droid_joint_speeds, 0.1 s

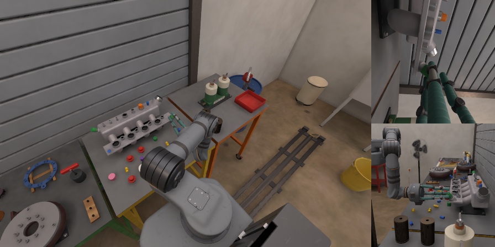R joints -16 85 97 93 -24 -121 -113, 598 -240 977, 99 -9 6, 4 82 57, 29. Torso joints 886. Base. Camera -3 122 1716, 52 -40 -76, -61 -79 0

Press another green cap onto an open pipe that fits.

[-0.01, -0.09, 0.07, -0.13, 0.08, 0.04, 0.04, 0.99, -0.001, 0.000, 0.000, 0.00]
